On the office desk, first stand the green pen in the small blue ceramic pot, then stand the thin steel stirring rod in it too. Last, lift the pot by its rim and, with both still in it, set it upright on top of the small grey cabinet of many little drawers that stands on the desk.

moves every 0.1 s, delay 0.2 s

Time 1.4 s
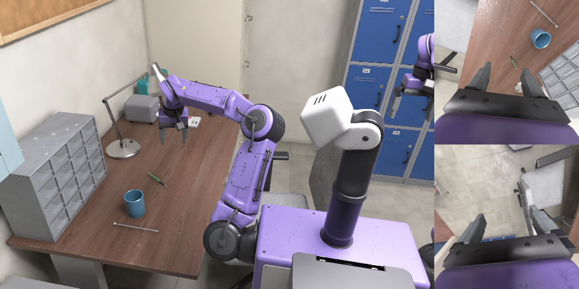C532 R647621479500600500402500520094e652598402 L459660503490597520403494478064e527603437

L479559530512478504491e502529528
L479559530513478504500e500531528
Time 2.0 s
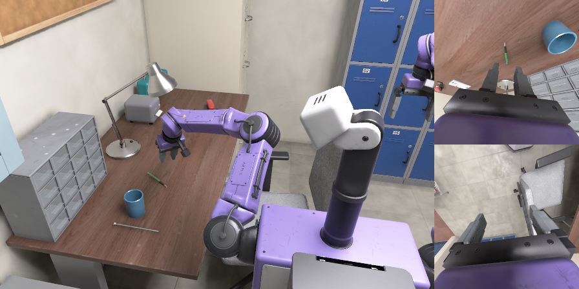C532 R647621479500600500402500520094e652598402 L449689518474591532417496445034e527617451

L481560529508487503500
L482557527505492502500
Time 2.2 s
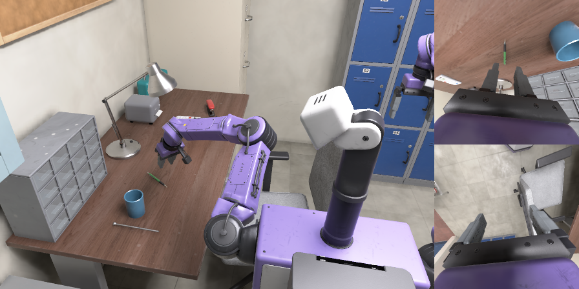C532 R647621479500600500402500520094e652598402 L447696521470589534422497438034e527621453

L484552525
L487545520
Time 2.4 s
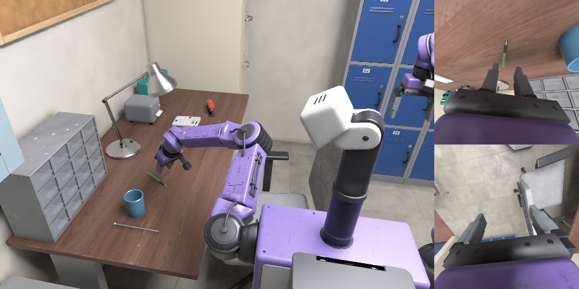C532 R647621479500600500402500520094e652598402 L443708527466587535427499432034e523630459

L489538516e482528512
L493527511e488522508
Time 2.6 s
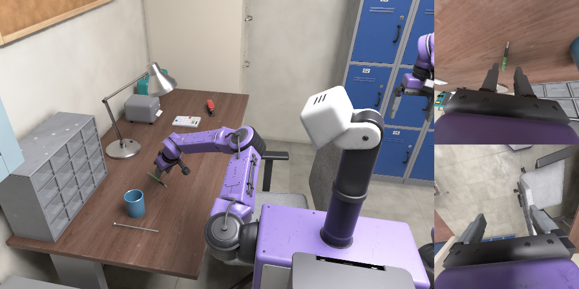C532 R647621480500600500402500520094e652598402 L440716531465587535428499431034e519636462

L496515506501500500500
hold
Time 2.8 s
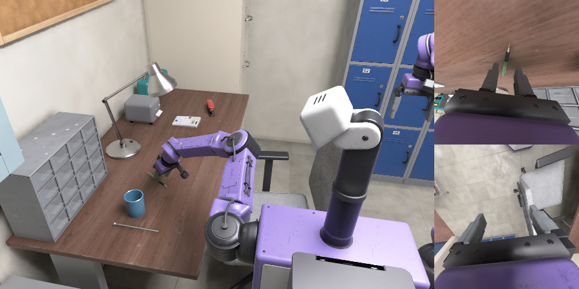C532 R647621479500600500402500520094e652598402 L439721533465587535428499431034e517638463

hold
L501500500
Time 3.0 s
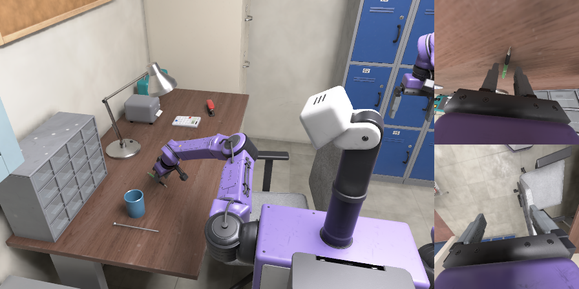C532 R647621480500600500402500520094e652598402 L438723534465587536428500431034e516641464

hold
L500501500
L500507501
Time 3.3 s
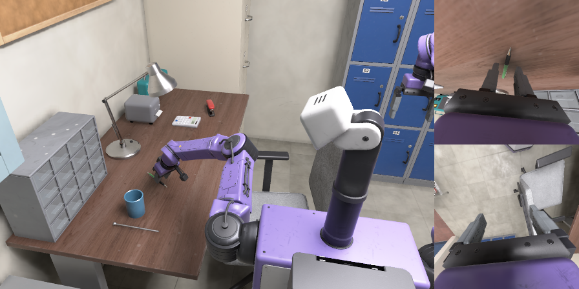C532 R647621479500600500402500520094e652598402 L439723534465587536428500431034e516641464

L500512500
L500515500
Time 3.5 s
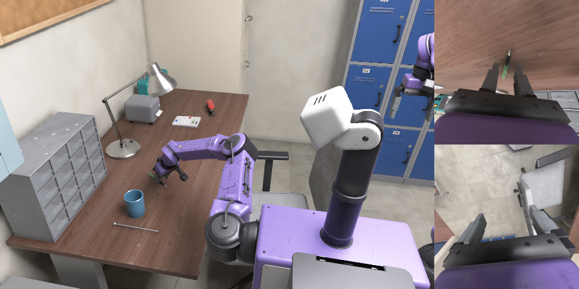C532 R647621479500600500402500520094e652598402 L439724534465587536428500431034e516641464

L500514500
hold
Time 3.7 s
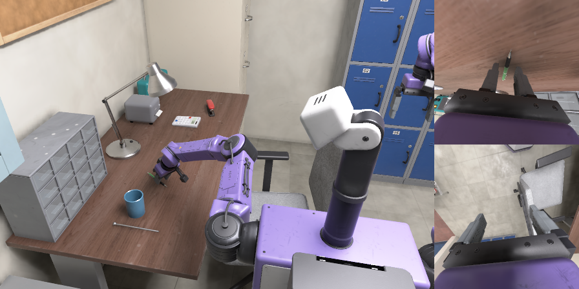C532 R647621479500600500402500520094e652598402 L439726534465587536428500431034e516642465

hold
L500501500
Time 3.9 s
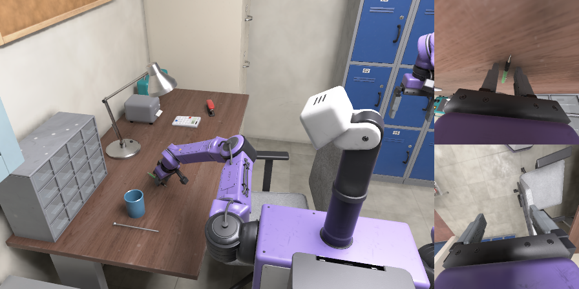C532 R647621479500600500402500520094e652598402 L439728534465587536428500431034e515643465

L500500500500499500465
hold
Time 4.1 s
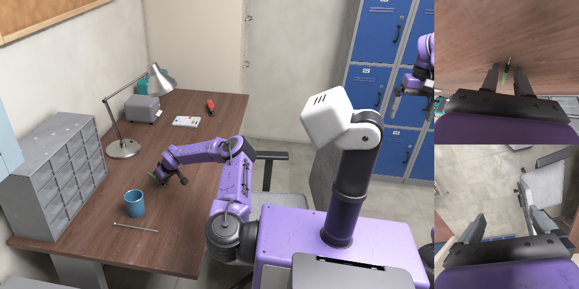C532 R647621479500600500402500520094e652598402 L439729534465587536428500431034e515644465

hold
L500500500500500500500
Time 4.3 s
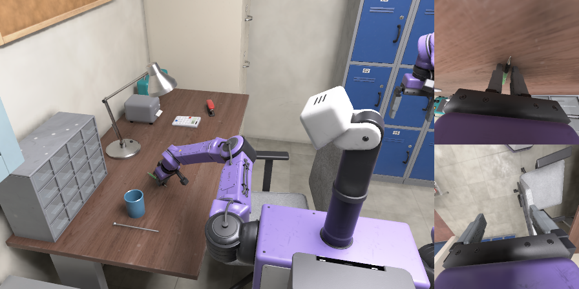C532 R647621479500600500402500520094e652598402 L439729534465587536428500430008e515644465

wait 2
L500497499
L500487498
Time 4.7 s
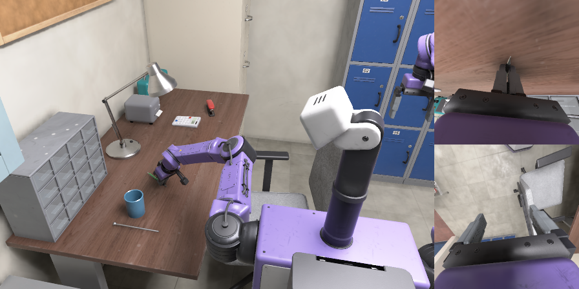C532 R647621479500600500402500520094e652598402 L439729534465587536428500430008e515644465

L500473496
L501458490500499497500e508473492
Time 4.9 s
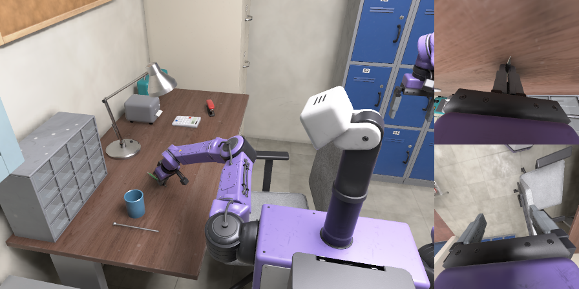C532 R647621479500600500402500520094e652598402 L439728534465587536428500430008e515644465

L502450483500497493500
L503449479499494487500
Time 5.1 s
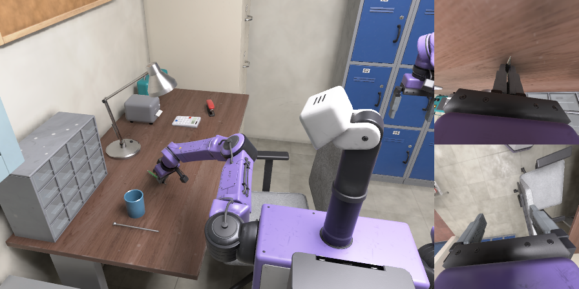C532 R647621480500600500402500520094e652598402 L439722533466587536428500430008e516639464

L504454477499491482500
L504460477498490479500
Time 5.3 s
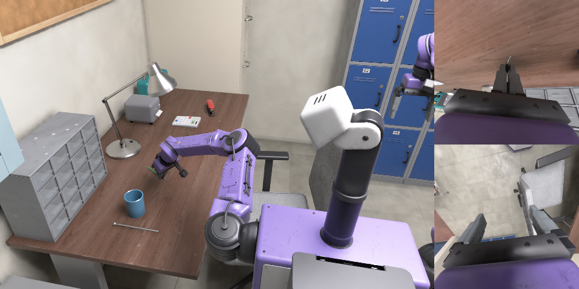C532 R647621479500600500402500520094e652598402 L439713529469588535430504429008e517633462

L503465477499489477500
L502468477499489476500e473470487
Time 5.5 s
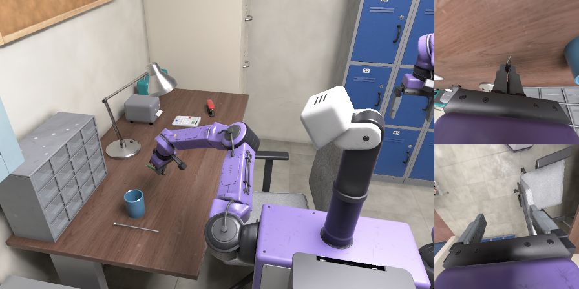C532 R647621479500600500402500520094e652598402 L440707526477592533435511425008e514626460

L501471476499489476500
L499473476498489476500
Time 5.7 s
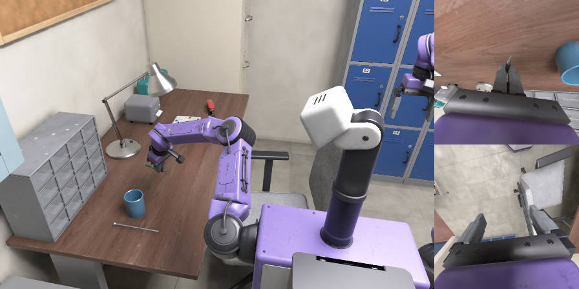C532 R647621479500600500402500520094e652598402 L440701522487594532442519421008e510621457

L498474475498489476500
L497475475499489476500
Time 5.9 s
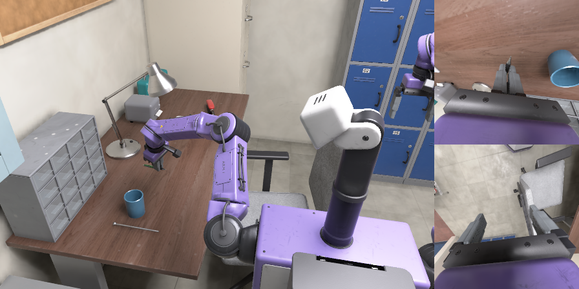C532 R647621479500600500402500520094e652598402 L440697518498595531450525417008e506617455

L496476474499489476500
L494478474499489476500
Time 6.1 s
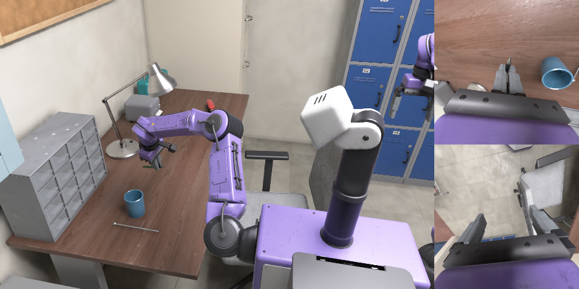C532 R647621479500600500402500520094e652598402 L440694515506595530457529415008e503615454

L493479474499489476500e462487480
L492480473499489476500e462490479
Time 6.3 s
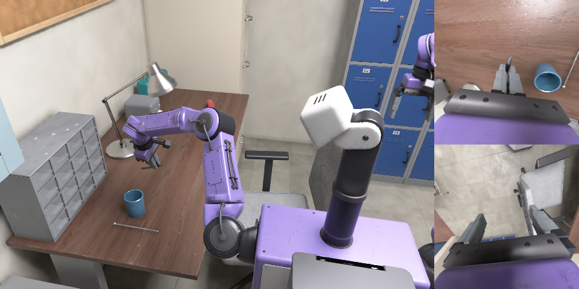C532 R647621479500600500402500520094e652598402 L439689510519593531469535412008e494610449

L491481473499489476500
L490483473499489476500
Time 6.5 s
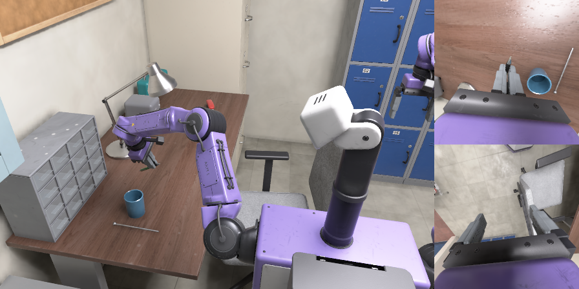C532 R647621479500600500402500520094e652598402 L438686506530590532480538410008e488608446

L489484472499489476500
L488487472499490476500
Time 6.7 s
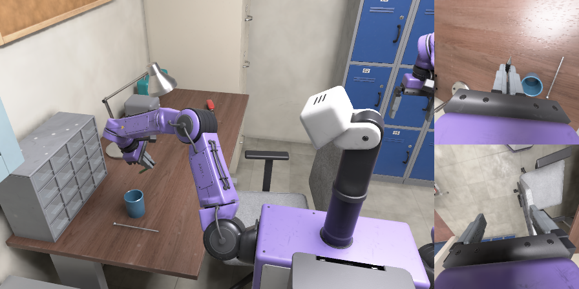C532 R647621479500600500402500520094e652598402 L436683501539586533491540409008e481607442

L488489471499490477500
L487493470499490477500
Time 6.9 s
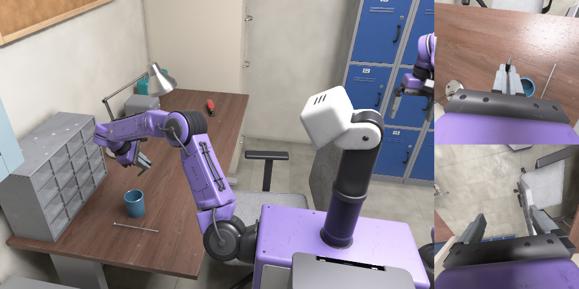C532 R647621479500600500402500520094e652598402 L435681498546581535499540408008e478606440

L488497469499490478500e466506475
L490506471499491482500e473508482
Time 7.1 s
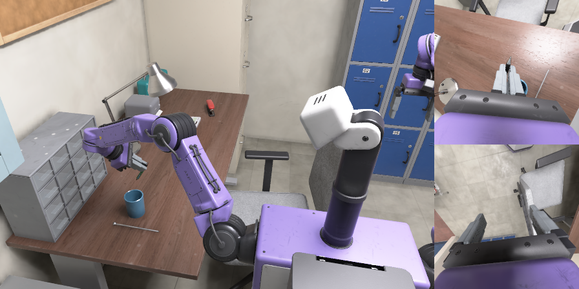C532 R647621479500600500402500520094e652598402 L432679492556573538512538408008e468606433

L493512475499494487500e483508492
L496512483e491507498
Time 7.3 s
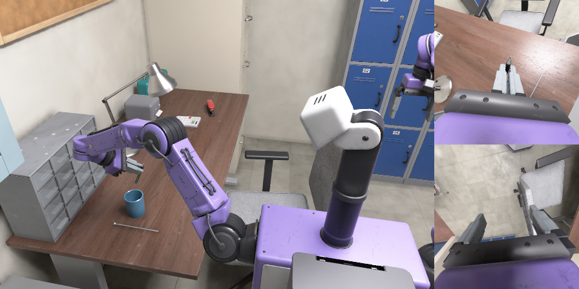C532 R647621479500600500402500520094e652598402 L430679488561568540520536409008e465607430

hold
hold
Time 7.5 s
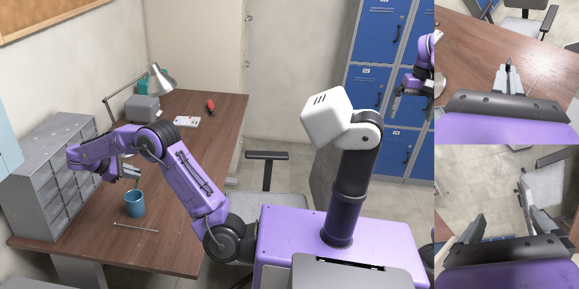C532 R647621479500600500402500520094e652598402 L429681484564564542525534410008e462608428

hold
L500500500
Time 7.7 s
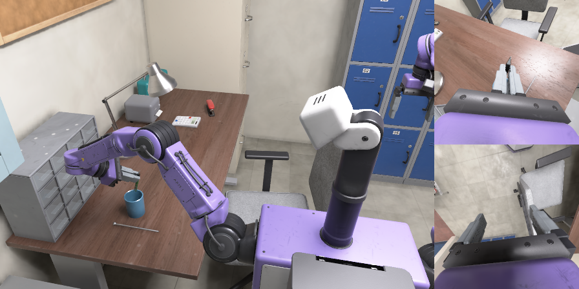C532 R647621479500600500402500520094e652598402 L429682483565563542526534409008e461609428

hold
L499507501
L497518503
L494532505
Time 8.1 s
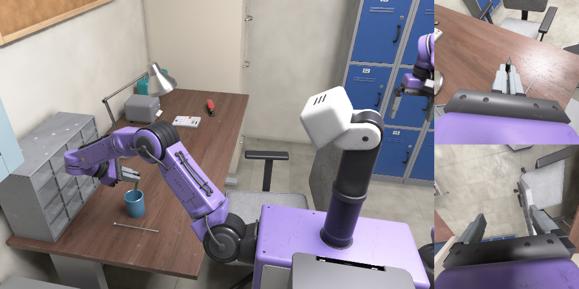C532 R647621479500600500402500520094e652598402 L429682483565563542526534409008e461609429

L492543507
L491547508e484529513
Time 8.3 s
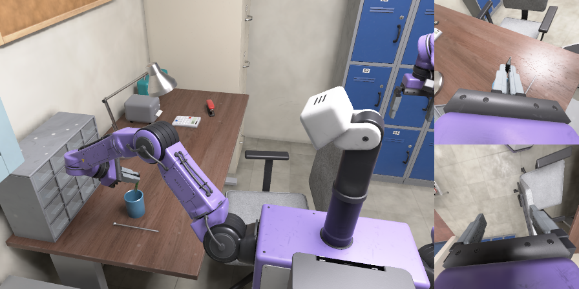C532 R647621479500600500402500520094e652598402 L428685483565563542526534409008e459612430

L491545507e485530513
L493538506
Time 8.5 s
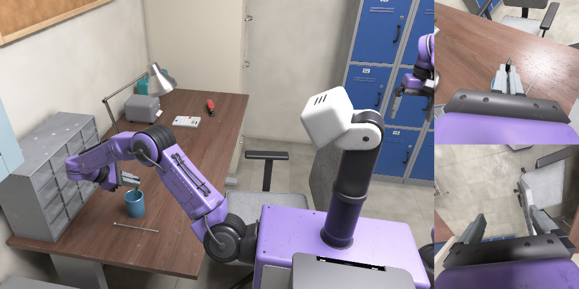C532 R647621479500600500402500520094e652598402 L427690484565563542526533409008e458614431

L495529504
L496520502500499500518
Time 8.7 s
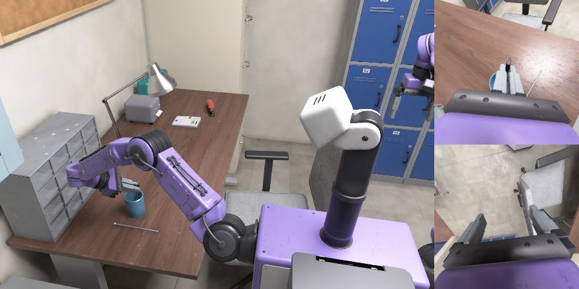C532 R647621479500600500402500520094e652598402 L426700486566563542526533409008e454621434

hold
L499505500
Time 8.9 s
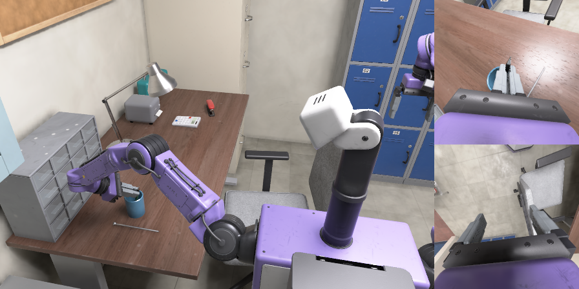C532 R647621479500600500402500520094e652598402 L425704487565563542526534409008e452624434

hold
hold
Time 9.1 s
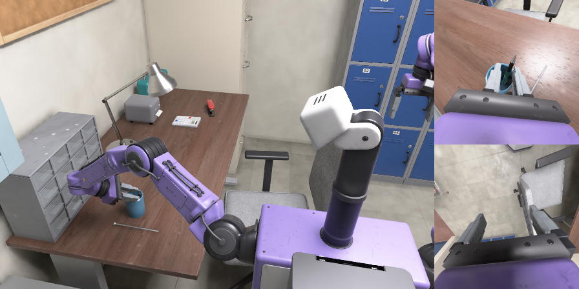C532 R647621479500600500402500520094e652598402 L424706487565563542526533410026e452625434

hold
L494494494500501501508
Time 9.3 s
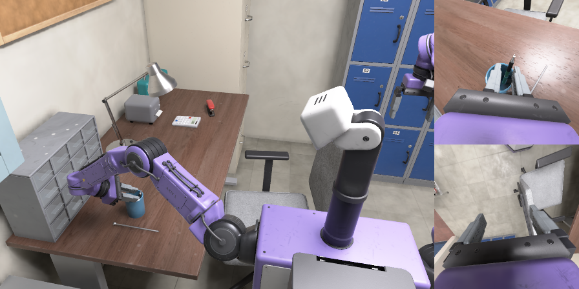C532 R647621479500600500402500520094e652598402 L424706487565563542527534410026e452625434

L487488487498502502500
L483491478495507505500
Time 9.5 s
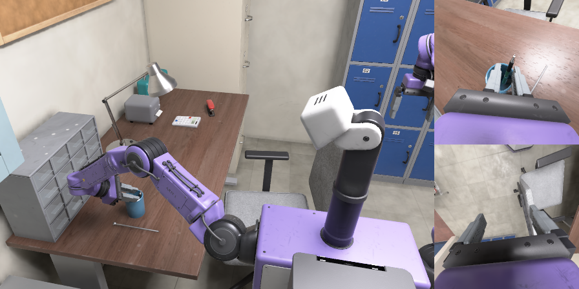C532 R647621479500600500402500520094e652598402 L424706487565563542527534410026e452625434

L484499474491511508500
L488510473488515510500
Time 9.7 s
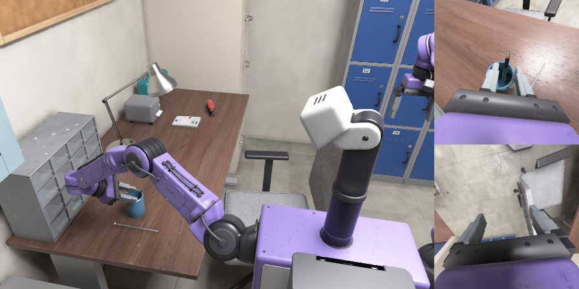C532 R647621480500600500402500520094e652598402 L422704485565564541525533409034e452625433

L491518475486516511500
L493524479486517511500e509514521
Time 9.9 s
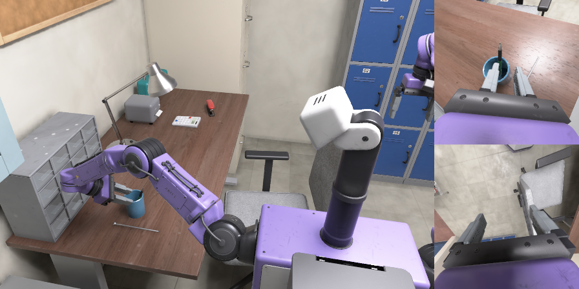C532 R647621479500600500402500520094e652598402 L419704479564570531515528405034e451625434

L495528483486516511500
L497531487486516511500
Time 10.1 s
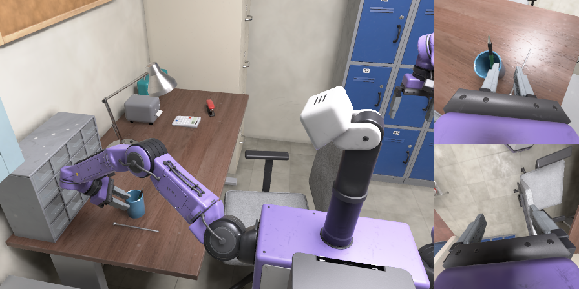C532 R647621479500600500402500520094e652598402 L418708475562576519504521402034e452627436

L497532490487516511500
L498532493489514510500
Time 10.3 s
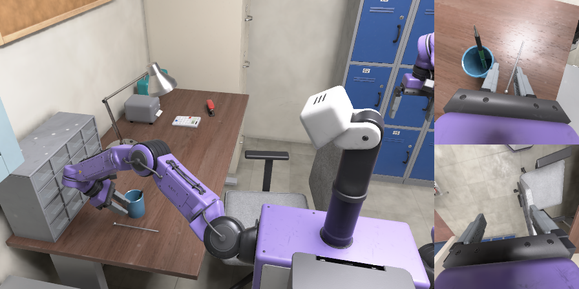C532 R647621479500600500402500520094e652598402 L417713473558581507494513401034e454630441

L499530496491511508500
L500521497494507505500
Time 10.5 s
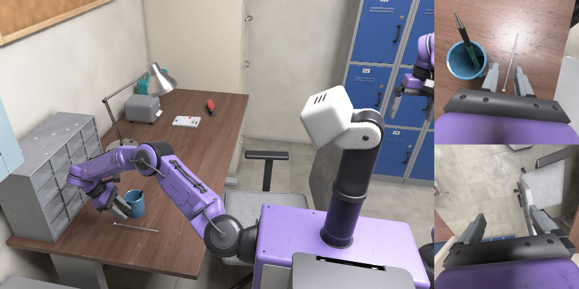C532 R647621479500600500402500520094e652598402 L417718472554584497485506401034e456634444

hold
hold
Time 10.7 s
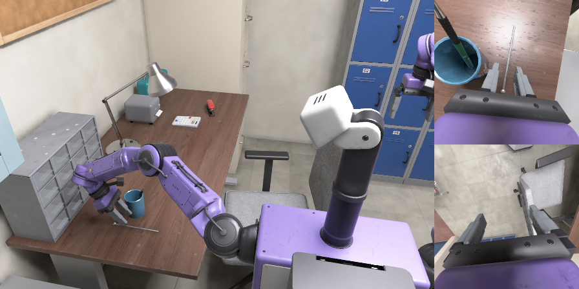C532 R647621479500600500402500520094e652598402 L416723471550586490480501402034e457636446

L500501500500500501500
hold
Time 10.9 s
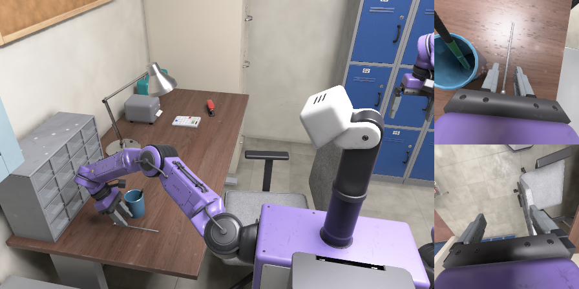C532 R647621479500600500402500520094e652598402 L416724471549586489479500402034e457637447

hold
hold
